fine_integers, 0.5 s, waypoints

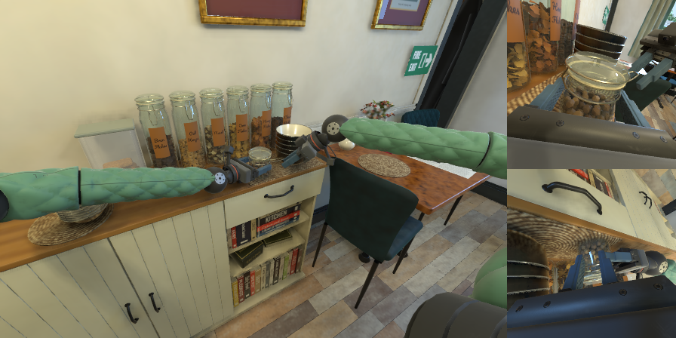R 690 -481 76, 50 50 -71, -71 71 0, 25. L 762 -405 58, 26 -96 -8, -96 -26 0, 88. Camera 141 -49 463, 75 -40 -52, -47 -88 0
69025,-48137,7613,-9094,22077,3825,2476,76201,-40506,5777,14671,-11192,13582,8811

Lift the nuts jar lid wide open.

70633,-46485,9043,-9133,22180,3761,10635,76186,-40532,5753,14672,-11192,13564,7806
